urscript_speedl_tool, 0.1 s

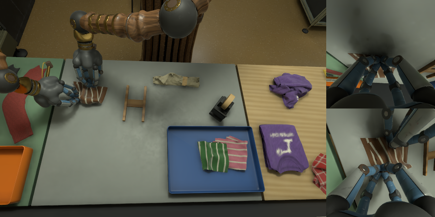R -370 770 354, 38 90 22, 60 -6 -80, 5, tips 0 -11 179, 12 -3 177, 0 13 181, -12 1 180. L -302 777 441, -6 89 -46, 71 36 61, 7, tips 0 12 180, 13 -4 180, -1 -15 180, -13 0 180. Base. Camera 800, 6 93 37, 100 -7 0

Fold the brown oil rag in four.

speedl(in_tool([0.000, 0.000, 0.000, 0.00, 0.00, 0.00]), a=5) # right
rq_move(255) # right
set_thumb([0.000, 0.000, 0.000]) # right
set_index([0.000, 0.000, 0.000]) # right
set_middle([0.000, 0.000, 0.000]) # right
set_ring([0.000, 0.000, 0.000]) # right
speedl(in_tool([0.004, 0.000, -0.005, 0.00, 0.00, 0.00]), a=5) # left
rq_move(255) # left
set_thumb([0.000, -0.026, -0.002]) # left
set_index([-0.008, 0.007, 0.018]) # left
set_middle([0.007, 0.028, 0.006]) # left
set_ring([0.035, -0.003, 0.008]) # left
set_base([0.000, 0.000, 0.00])
